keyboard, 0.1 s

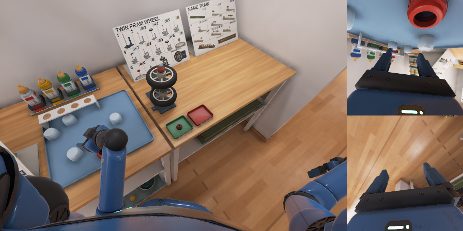R 678 737 183, 0 100 0, -99 0 12, 94. L -356 580 294, -76 57 31, -38 1 -93, 66. Base. Head 7 55. Camera 1447, 0 82 57, 100 0 0

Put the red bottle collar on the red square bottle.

L> d14 f4 s9
